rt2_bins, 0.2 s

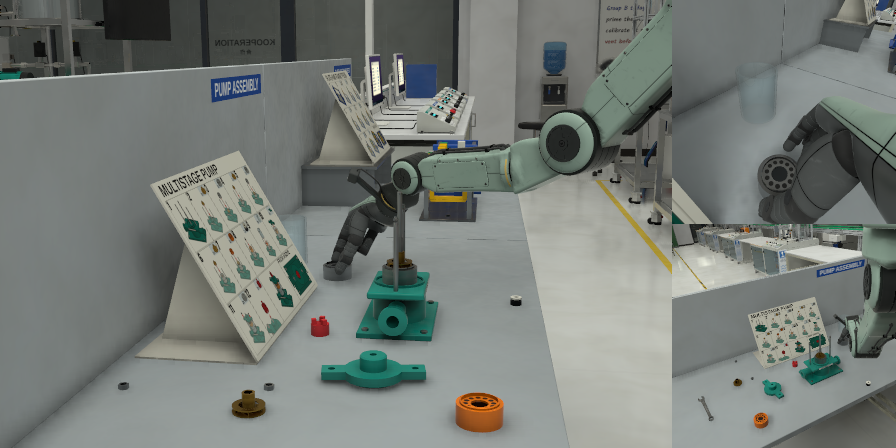R 738 -426 35, 48 14 -87, 27 -96 0, 45, tips 19 12 149, 20 100 150, 7 52 90, -13 48 79. Base. Camera 432 1219 448, 18 -96 -20, -98 -18 -1

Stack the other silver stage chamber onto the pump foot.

0 128 128 120 128 128 128 155 128 128 128 128 128 128 128 128 128 128 128 128 128 128 128
